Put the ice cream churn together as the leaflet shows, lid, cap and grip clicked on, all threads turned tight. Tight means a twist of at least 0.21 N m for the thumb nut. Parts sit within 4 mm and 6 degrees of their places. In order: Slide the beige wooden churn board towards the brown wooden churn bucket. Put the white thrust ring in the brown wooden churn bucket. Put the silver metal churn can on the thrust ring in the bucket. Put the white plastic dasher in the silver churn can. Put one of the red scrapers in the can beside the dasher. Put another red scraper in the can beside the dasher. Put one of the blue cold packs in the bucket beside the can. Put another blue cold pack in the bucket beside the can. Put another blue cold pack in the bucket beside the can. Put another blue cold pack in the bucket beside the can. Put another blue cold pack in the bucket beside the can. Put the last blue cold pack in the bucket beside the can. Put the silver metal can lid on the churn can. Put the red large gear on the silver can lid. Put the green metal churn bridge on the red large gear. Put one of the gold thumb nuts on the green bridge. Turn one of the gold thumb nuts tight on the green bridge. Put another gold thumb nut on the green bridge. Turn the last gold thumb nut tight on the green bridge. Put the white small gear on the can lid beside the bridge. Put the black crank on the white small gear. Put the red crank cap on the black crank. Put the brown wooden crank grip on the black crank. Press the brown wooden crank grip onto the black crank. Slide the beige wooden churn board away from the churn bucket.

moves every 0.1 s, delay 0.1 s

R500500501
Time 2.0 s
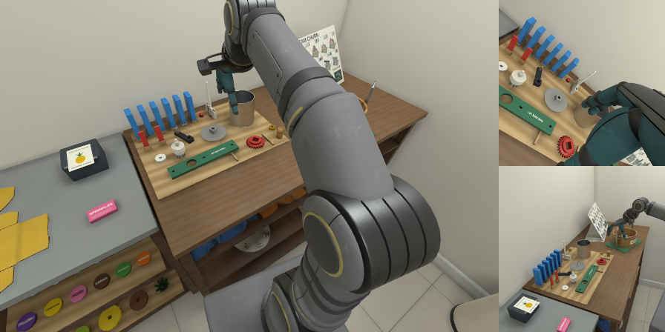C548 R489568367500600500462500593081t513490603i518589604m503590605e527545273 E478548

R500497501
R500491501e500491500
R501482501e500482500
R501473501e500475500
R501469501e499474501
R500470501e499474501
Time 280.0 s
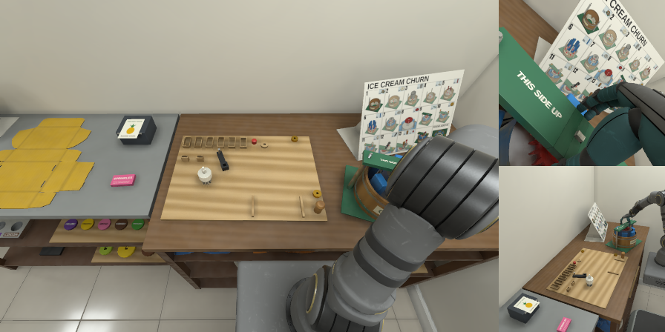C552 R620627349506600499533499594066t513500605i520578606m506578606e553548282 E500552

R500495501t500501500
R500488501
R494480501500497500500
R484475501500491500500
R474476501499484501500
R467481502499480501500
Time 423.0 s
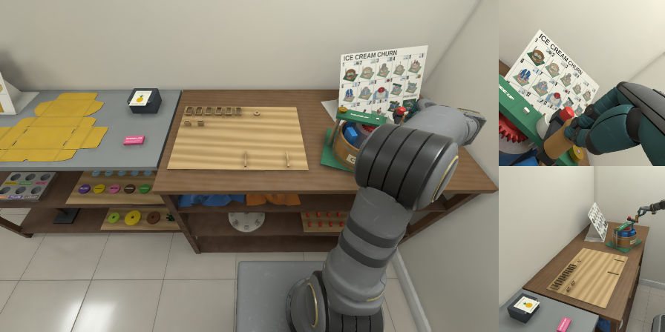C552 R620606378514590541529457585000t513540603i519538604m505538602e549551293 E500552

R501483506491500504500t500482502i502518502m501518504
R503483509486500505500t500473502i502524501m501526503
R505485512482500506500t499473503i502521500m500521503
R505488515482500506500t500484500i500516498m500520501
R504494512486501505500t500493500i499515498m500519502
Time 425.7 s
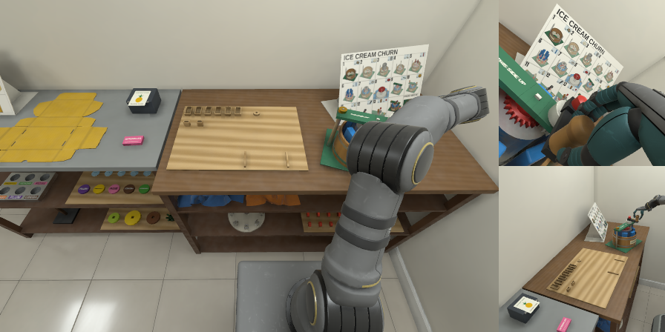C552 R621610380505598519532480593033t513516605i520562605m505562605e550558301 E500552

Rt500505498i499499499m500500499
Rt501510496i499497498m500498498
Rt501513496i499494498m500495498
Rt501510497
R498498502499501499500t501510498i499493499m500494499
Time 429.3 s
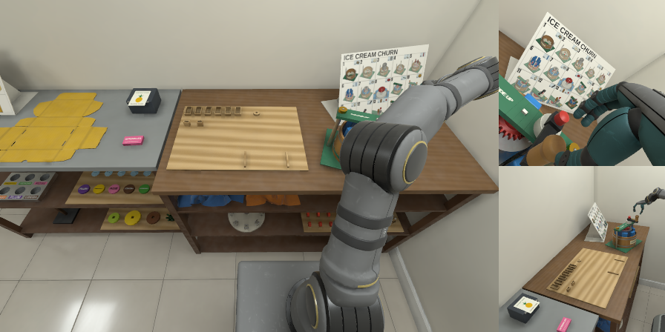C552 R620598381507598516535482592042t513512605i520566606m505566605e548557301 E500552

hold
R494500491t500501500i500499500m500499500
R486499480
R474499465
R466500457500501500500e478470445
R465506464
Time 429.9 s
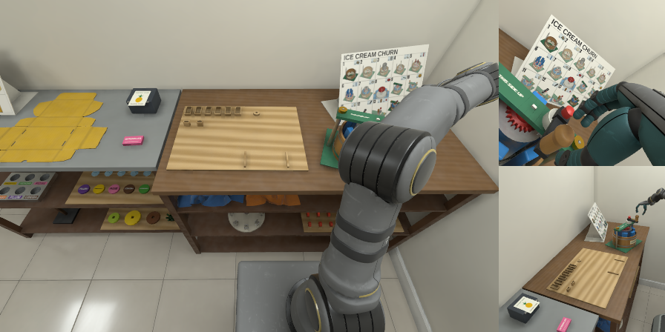C552 R614597373507598517536482592040t513513605i520566606m505566605e544553294 E500552

R467510477500501501500
R471513488499501501500e510489453
R471515492499502501500e525492451
R463518498500503500500
R453520504502504498500
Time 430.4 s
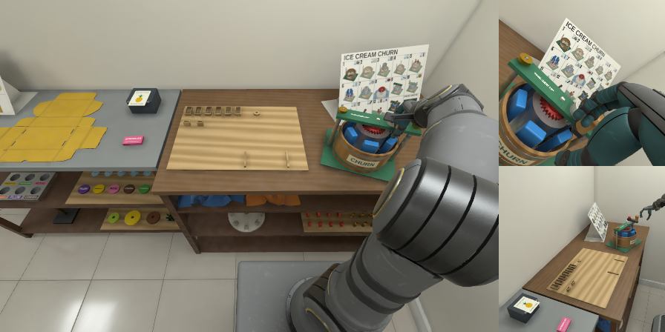C552 R600602364506598516538483591040t513513605i520566606m505566605e544544271 E500552

R443523510502504498500
R439527512502504498500
R439529512502505499500
R439531512502505499500
R439531512502505500500
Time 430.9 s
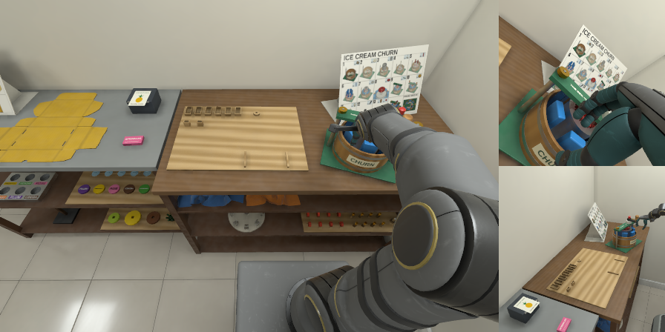C552 R579612367510598518543479588040t513513605i520566606m505566605e546544264 E500552

R439531512502505500500
R439530511502505499500
R440530511503505499500
R440530511503505499500
R440530512502505500500
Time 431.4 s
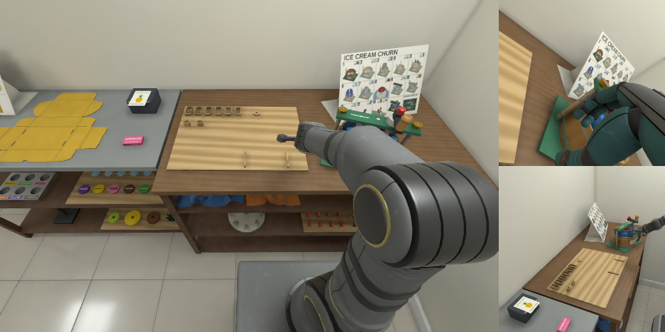C552 R552626372513597520549476584040t513513605i520566606m505566605e540545273 E500552

R440530512502505500500
R440530511502505499500e465517533
R440530511502505499500
R440530511502505499500
R440531511502505499500
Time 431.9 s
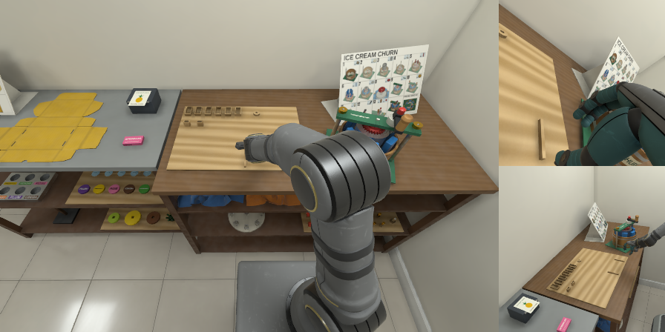C552 R523640377517596522556472578040t513513605i520566606m505566605e527551287 E500552

R440531511502505499500
R440531511502504499500
R443530510502504500500
R457528508502503500500
R476524504
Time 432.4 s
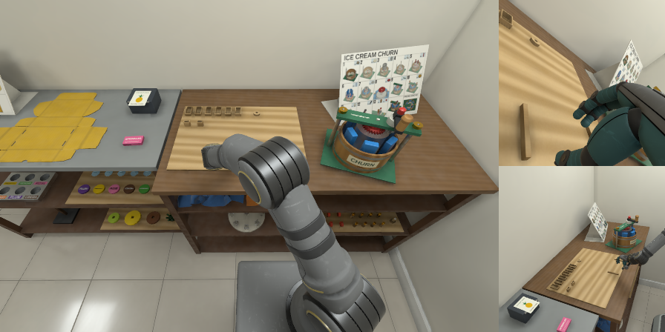C552 R497654382520595523561469573040t513513605i520566606m505566605e511565299 E500552

R492516502
hold
R501502500
hold
hold
hold
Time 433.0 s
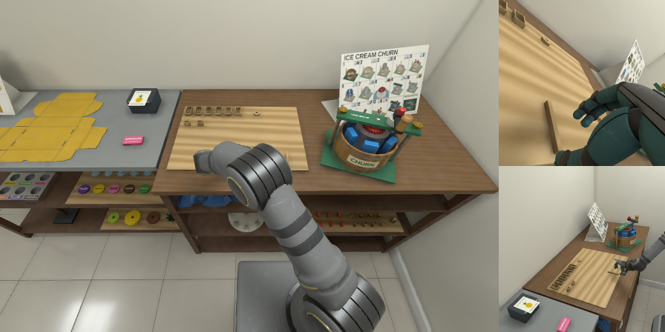C552 R493659382520595524561469572040t513513605i520566606m505566605e506572302 E500552

hold
hold
R502499500
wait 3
R501509500
R501517499499500500500
R501522499
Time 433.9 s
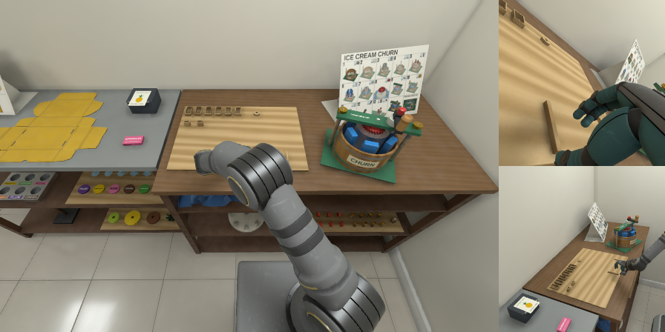C552 R493659382520595524561469573040t513513605i520566606m505566605e506572302 E500552

R502519499
R502516500
R501514500
R500509500
R501505500
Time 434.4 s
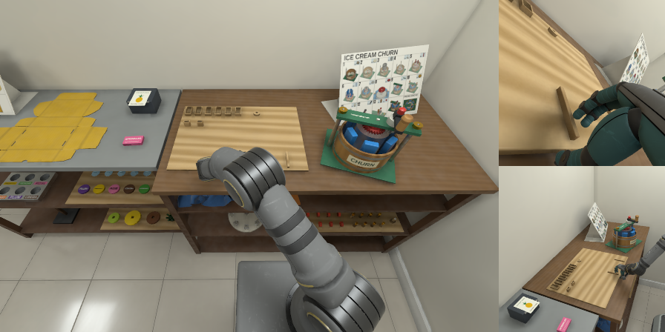C552 R494668382520595523561469573040t513513605i520566606m505566605e503577304 E500552

hold
hold
R501503503
R501503505
R501504507i500499500
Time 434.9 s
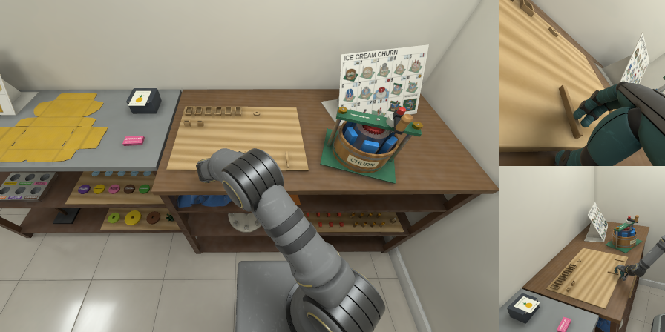C552 R494669382520595524561469573040t513513605i520566605m505566605e503578304 E500552

R501504508
R501504510
R502504514i501500500
R502505517t502502500
R502505519t504503500m500499500
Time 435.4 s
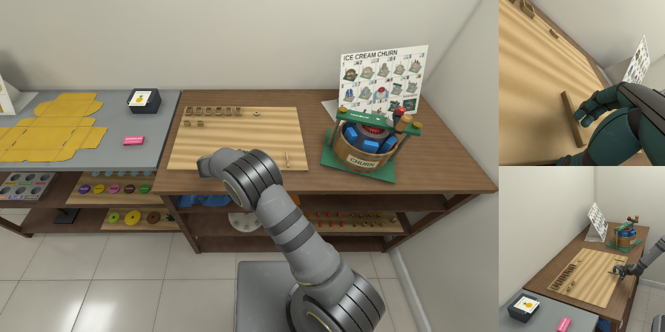C552 R493669386520595524561469573045t508508604i520565605m505566605e503580306 E500552

R502504519t505510500i500496500m500497499
R502504518t505515499i500494500m500494499
R501504518t505518498i500493499
R501505518m500495499
R501505518
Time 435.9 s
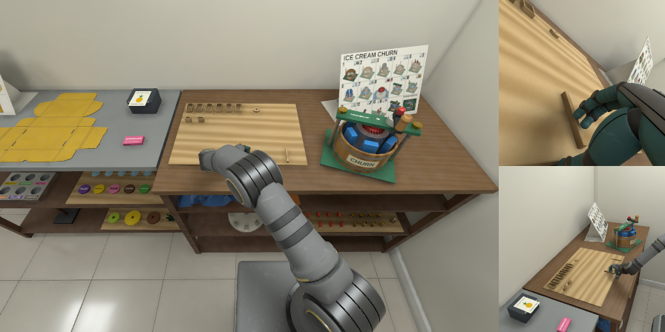C552 R493669393520595524561469573043t508509604i520566605m505563605e504584309 E500552

R502504519t505515499i499493500m500496499
R502504518t505513499
R502504518t506512499i499494500m500497499
R501505518t506511499
R501505519m500498499
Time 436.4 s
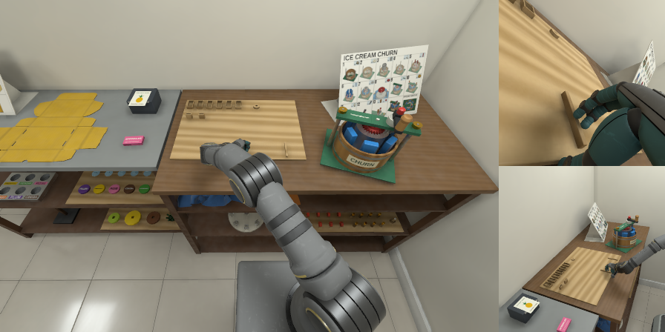C552 R493669399520595524561469573043t508510604i520566605m505563605e505589312 E500552

R501505519t505510500i499495500
R502505518
R502505518
R502505518t506511500
R502505518t506513499i499494499m501497499
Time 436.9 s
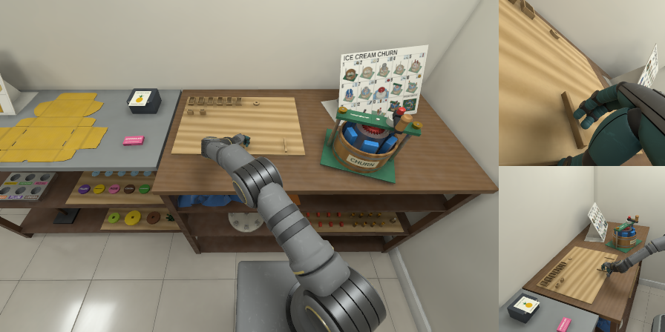C552 R493669407520595524561468573043t508509604i520566605m505563605e506595315 E500552

R502505517t506514499
R502505512
R502505507
Ri499492499
R502505503i499493500
